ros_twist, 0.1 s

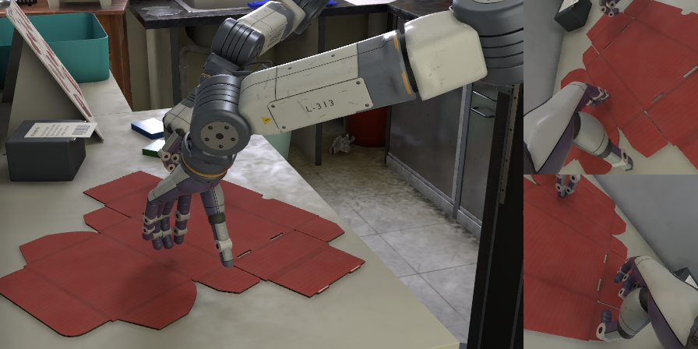R 504 -181 820, 1 0 -100, 98 17 1, 30, tips 16 16 107, 16 79 107, 6 44 74, -10 40 66, -22 39 60. L 606 85 827, -3 13 -99, -23 96 14, 96, tips 15 12 123, 21 -106 124, 4 -107 126, -13 -107 122, -28 -104 102. Base. Camera 941 912 1311, -42 -82 -39, -89 46 0

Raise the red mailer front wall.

right_twist: {linear: {x: 0.167, y: -0.079, z: -0.016}, angular: {x: -0.06, y: 0.15, z: 0.23}}
right_gripper: {position: 0.030}
right_thumb: {thumb_x: 0.000, thumb_y: 0.000, thumb_z: 0.000}
right_index: {index_x: 0.000, index_y: 0.000, index_z: 0.000}
right_middle: {middle_x: 0.000, middle_y: 0.000, middle_z: 0.000}
right_ring: {ring_x: 0.000, ring_y: 0.000, ring_z: 0.000}
right_little: {little_x: 0.000, little_y: 0.000, little_z: 0.000}
left_twist: {linear: {x: 0.045, y: 0.081, z: -0.008}, angular: {x: 0.00, y: 0.00, z: 0.35}}
left_gripper: {position: 0.096}
left_thumb: {thumb_x: 0.000, thumb_y: 0.000, thumb_z: 0.000}
left_index: {index_x: 0.000, index_y: 0.000, index_z: 0.000}
left_middle: {middle_x: 0.000, middle_y: 0.000, middle_z: 0.000}
left_ring: {ring_x: 0.000, ring_y: 0.000, ring_z: 0.000}
left_little: {little_x: 0.000, little_y: 0.000, little_z: 0.000}
cmd_vel: {linear: {x: 0.000, y: 0.000}, angular: {z: 0.00}}
